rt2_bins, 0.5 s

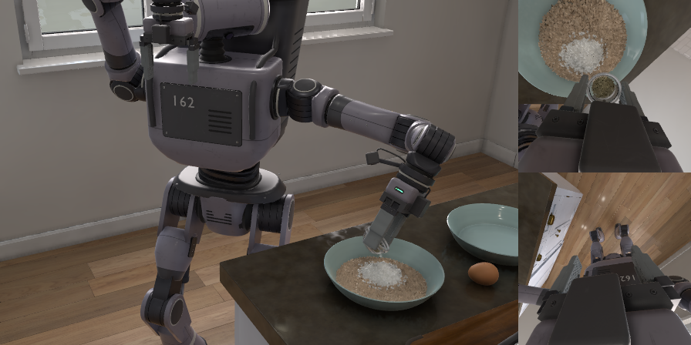R 341 15 333, 0 0 -100, 0 -100 0, 94. L 492 504 99, 33 -36 -87, 86 -25 44, 58. Camera 1493 573 689, -87 -27 -42, -30 95 2

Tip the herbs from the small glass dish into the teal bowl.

0 128 128 128 128 128 128 0 129 128 131 58 125 151 124
